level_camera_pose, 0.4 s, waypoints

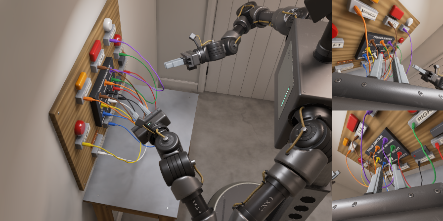R 18 994 1045, -95 12 -29, -18 56 81, 23. L -85 892 726, -50 20 84, 77 -34 54, 23. Base. Camera 2198, 1 78 63, 100 -1 0
R505749511405512471482556581023 L479723431450520584577466554023 B500500500

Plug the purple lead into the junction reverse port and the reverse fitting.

R512753533403501474475527593061 L482739409435507576575485565061
